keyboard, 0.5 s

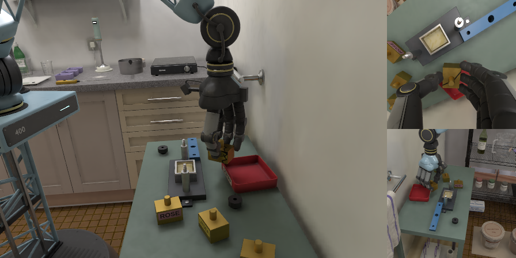R 53 304 622, -1 100 0, 50 0 87, 34, tips 0 -30 175, 30 27 178, 0 28 178, -30 27 177. Camera 403, -2 38 92, 100 5 0

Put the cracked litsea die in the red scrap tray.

> d56 f47 s1 q34 x15
